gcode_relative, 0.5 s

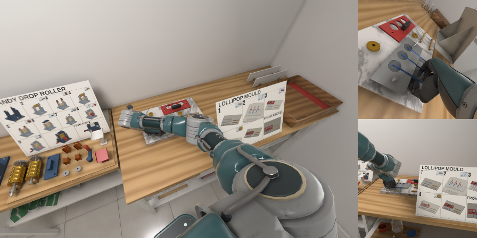R 555 -183 23, -1 -1 -100, -20 -98 1, 5, tips 18 32 106, 18 62 108, 6 44 72, -10 40 62, -21 39 58. Base. Head -34 51. Camera 118 -46 700, 52 -35 -78, -56 -83 0

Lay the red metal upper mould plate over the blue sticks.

G91 G1 X-0.4 Y0.3 Z17.2 A0.0 B0.0 C0.0 S5.6
M100 (ring) 0.1 0.2 3.9
M100 (little) -0.3 -0.1 1.0
